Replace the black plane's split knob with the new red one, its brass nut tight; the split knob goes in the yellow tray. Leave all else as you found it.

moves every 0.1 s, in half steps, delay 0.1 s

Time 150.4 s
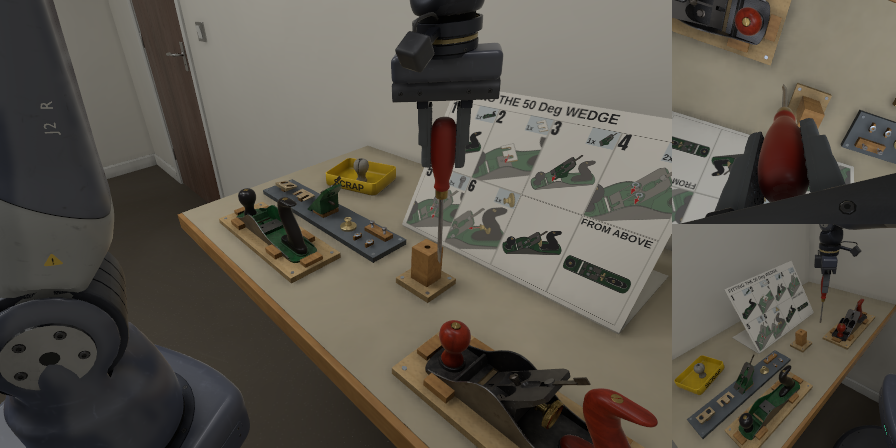C531 R530552365506600502402505521028e452473329

R497500480499464499500
R498500482497462497500
R499498480497462497500
R498498479499462499500
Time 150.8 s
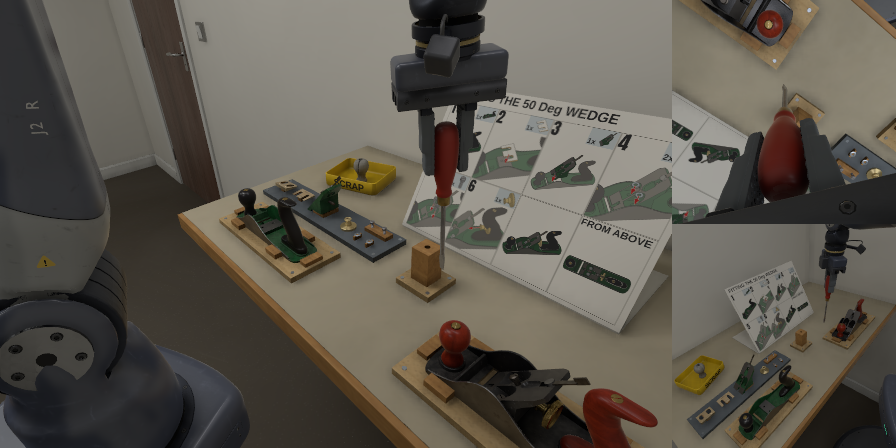C531 R530552361506600503401506492028e451472327

R498498479499464499500
R497498480498464496500
R498500479498462496500
R498500479497462497500
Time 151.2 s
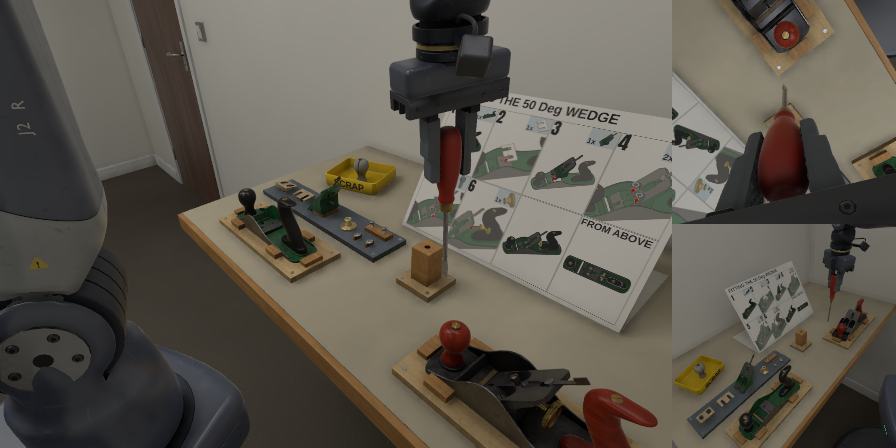C531 R529552357507600504407508465028e449472326

R499498480497464497500
R497498480497464497500
R497498480497462497500
R498500479497462497500
